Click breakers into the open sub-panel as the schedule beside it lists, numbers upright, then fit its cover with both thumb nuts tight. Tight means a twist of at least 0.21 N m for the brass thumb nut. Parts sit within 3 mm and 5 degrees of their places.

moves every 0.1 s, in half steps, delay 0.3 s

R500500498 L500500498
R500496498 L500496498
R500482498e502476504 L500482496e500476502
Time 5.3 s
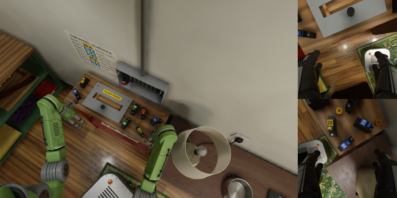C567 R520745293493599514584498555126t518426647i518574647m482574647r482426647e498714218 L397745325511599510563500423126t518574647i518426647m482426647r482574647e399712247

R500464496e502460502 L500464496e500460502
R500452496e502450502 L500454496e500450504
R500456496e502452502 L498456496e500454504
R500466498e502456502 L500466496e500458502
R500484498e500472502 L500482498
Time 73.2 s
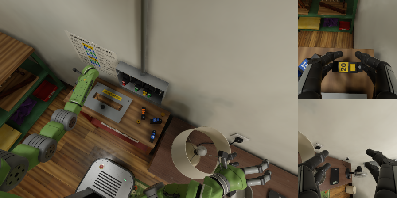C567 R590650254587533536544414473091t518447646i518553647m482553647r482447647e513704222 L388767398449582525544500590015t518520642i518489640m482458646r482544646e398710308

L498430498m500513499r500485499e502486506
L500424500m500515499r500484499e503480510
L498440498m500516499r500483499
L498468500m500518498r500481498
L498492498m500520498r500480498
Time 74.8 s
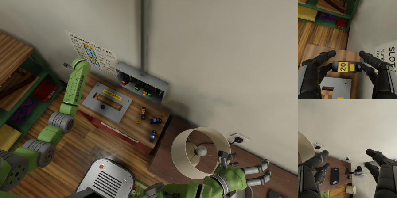C567 R590650254587533536544414473091t518447646i518553647m482553647r482447647e513704222 L389744396460586533532479593054t518535647i518465646m482456647r482543647e395711303

L517482479518478469500m500536492r500465492
L520484477516480467500m500538491r500464491
L522484477514480467500m500539490r500463490
L524484475514480467500m500540490r500462490
L526484474512480467500m500541489r500461489
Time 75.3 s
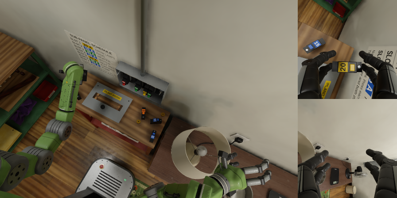C567 R590650254587533536544414473091t518447646i518553647m482553647r482447647e513704222 L394739392476587544505456590054t518535647i518465646m482457647r482542647e392715296

L528486472512480465500m500543488r500460489
L530488472510480465500m500544487r500459488
L532488470508480462500m500545487r500458488
L534486470508482462500
L534488470506482462500r500457487
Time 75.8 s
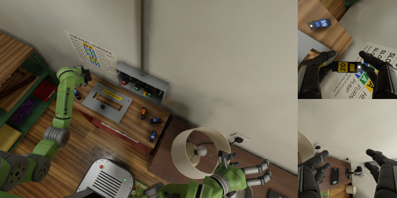C567 R590650254587533536544414473091t518447646i518553647m482553647r482447647e513704222 L401734386494585552474448582055t518535647i518465646m482457647r482542647e389719287

L534490468504482462500r500456487
L536490468504482462500
L538490468502484462500
L540490467500484462500
L538492466500484462500
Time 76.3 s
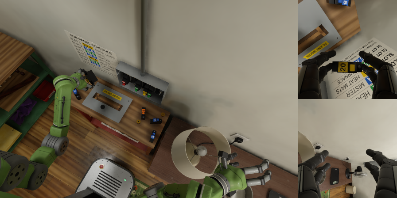C567 R590650254587533536544414473091t518447646i518553647m482553647r482447647e513704222 L411730379512580559444457571055t518535647i518465646m482457647r482542647e388722278

L540492467501486460500
L540492469499486460500
L540492469497486460500
L540492469497488460500
L540494469495488460500
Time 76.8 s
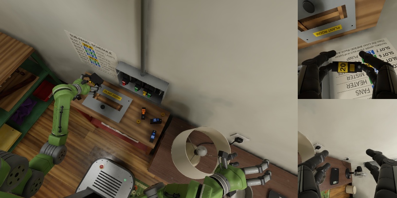C567 R590650254587533536544414473091t518447646i518553647m482553647r482447647e513704222 L422727370530572563423479560055t518535647i518465646m482457647r482542647e386725268

L540494469493490459500
L540494469493490459500
L540496471493490459500
Re502494502 L540496473491492459500e493512478
L540496473489494459500
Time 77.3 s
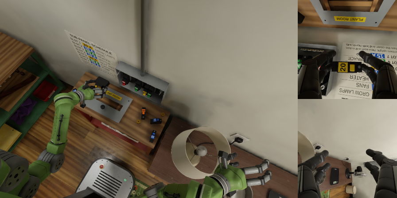C567 R590650254587533536544414473091t518447646i518553647m482553647r482447647e513704222 L434725363546561564414512550055t518535647i518465646m482457647r482542647e384727259

L538496472489494461500
L536496474489494461500
L536496476489496459500
L533498478487498459500
L533498480485498461500
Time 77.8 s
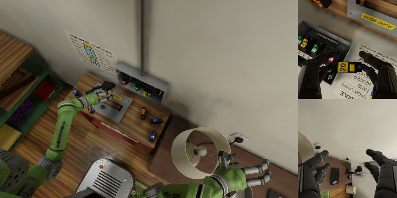C567 R590651254587533536544414473091t518447646i518553647m482553647r482447647e513704222 L445723356560549564420543541055t518535647i518465646m482457647r482542647e382729252

L533500482485498461500
L531500482483500461500
L529498484482502463500
L527498486482502463500
L525500490482504463500
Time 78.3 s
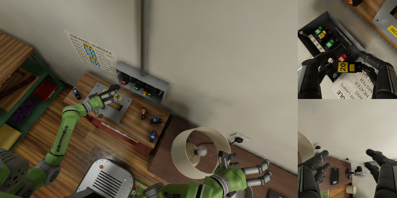C567 R590650254587533536544414473091t518447646i518553647m482553647r482447647e513704222 L456721350573532561442576530055t518535647i518465646m482457647r482542647e379731247

L523502491480506463500
L520500493480506463500
L518502495480506465500
L520502501480508467500
L524500508482508469500
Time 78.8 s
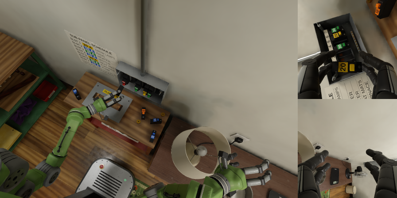C567 R590650254587533536544414473091t518447646i518553647m482553647r482447647e513704222 L464720347582515555472595516055t518535647i518465646m482457647r482542647e379732246

L515500509489506479500
hold
hold
L496500496500500500500
hold
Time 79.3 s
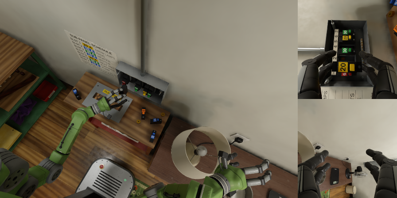C567 R590650254587533536544414473091t518447646i518553647m482553647r482447647e513704222 L470720348587500549500600500055t518535647i518465646m482457647r482542647e380734249

L498502498
hold
hold
hold
L503502510
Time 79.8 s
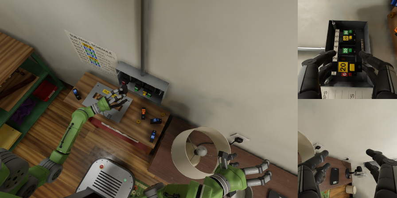C567 R590650254587533536544414473091t518447646i518553647m482553647r482447647e513704222 L470720348588500548500600500055t518535647i518465646m482457647r482542647e380734249

L513502523502500498500
L520502537
L523502546
L523500548
L519500541
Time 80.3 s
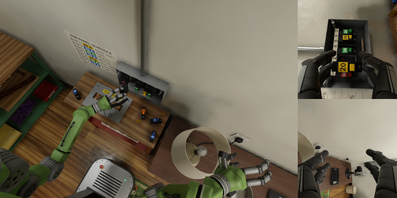C567 R590650254587533536544414473091t518447646i518553647m482553647r482447647e513704222 L471720350588499548501600501055t518535647i518465646m482457647r482542647e382734252

L514500533
L510500525
L507500518
L507500516
L509502517
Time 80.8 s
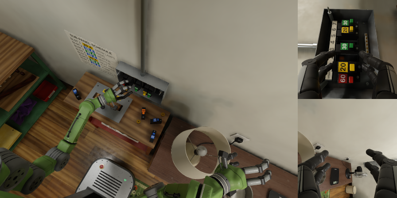C567 R590651254587533536544414473091t518447646i518553647m482553647r482447647e513704222 L477720361588499548501600501055t518535647i518465646m482457647r482542647e387734263

L513502519
L513502523
L514502527
hold
L513502519
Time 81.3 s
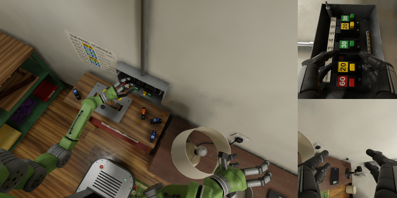C567 R590650253587533536544414473091t518447646i518553647m482553647r482447647e513704222 L479720365588499548501600501055t518535647i518465646m482457647r482542647e390733267

hold
L511502519
Lt500505499i500495500m500541489r500460489
L507502514t500510500i500489500m500536492r500464492
L505502508t500515500i500484500m500530495r500470495
L502504504t500513500i500486500m500526497r500473497
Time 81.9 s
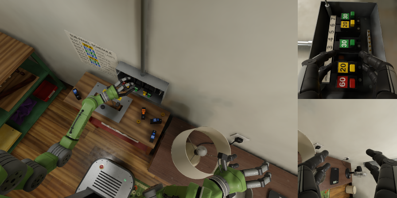C567 R589650253587533536544414473091t518447646i518553647m482553647r482447647e513704222 L480720366587499549501600501055t518535647i518465646m482457646r482543646e390733268

L500502502m500524497r500475498
L500502500m500522498r500477499
L500502500m500521498r500479499
L498502500m500519499r500481499
L498502500500502500500m500517499r500483499
